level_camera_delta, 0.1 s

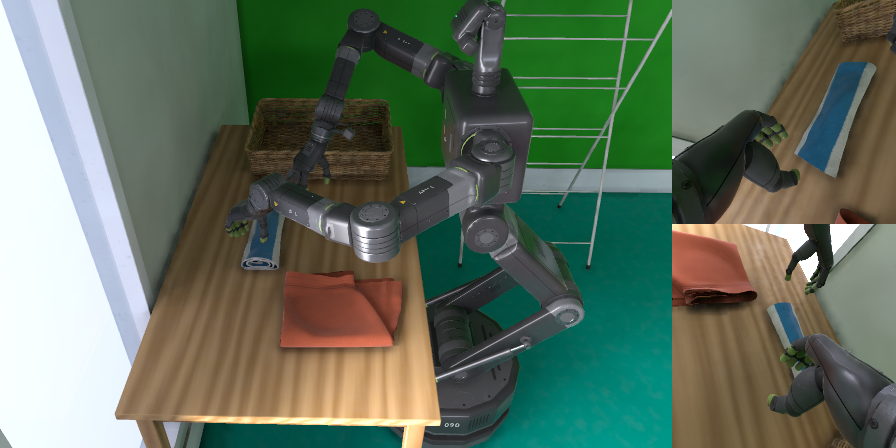R -57 937 1356, 17 98 6, -77 17 -62, 55, tips 15 12 124, 21 81 125, 4 82 125, -13 82 122, -27 85 109. L -216 947 1155, 5 100 5, 79 -1 -61, 51, tips 15 -14 124, 21 -80 125, 4 -80 126, -13 -81 122, -28 -83 109. Base. Camera 1080, 0 62 78, 100 0 0

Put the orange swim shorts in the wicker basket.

R523501482501485501501t500499500i501502500m500501500r500500500l500500500 L513500489501514502503t500502500i500498500m500500500r500498500l500500500
